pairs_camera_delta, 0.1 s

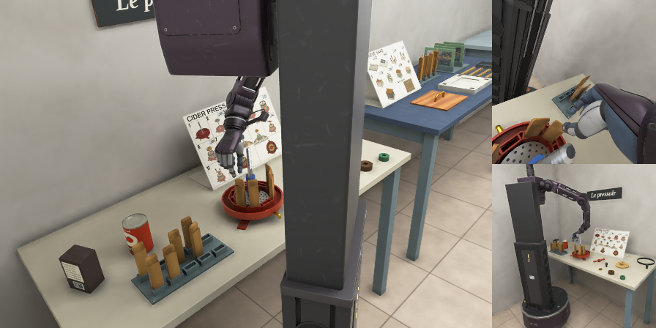R -26 21 1065, 17 94 30, -49 34 -80, 9, tips 13 24 105, 13 55 105, 6 36 62, -8 34 55, -18 33 50. Base. Camera 670, -8 -88 -47

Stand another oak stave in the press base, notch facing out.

position x=-14 y=-6 z=-16 rotation rx=-0.8 ry=-7.7 rz=-4.6 grip=+1 thumb thumb_x=+0 thumb_y=+0 thumb_z=+0 index index_x=-1 index_y=+0 index_z=+0 middle middle_x=+0 middle_y=+0 middle_z=+0 ring ring_x=+0 ring_y=+0 ring_z=-1 little little_x=+0 little_y=+0 little_z=+0 | base forward=+0 left=+0 turn_left=+0.0
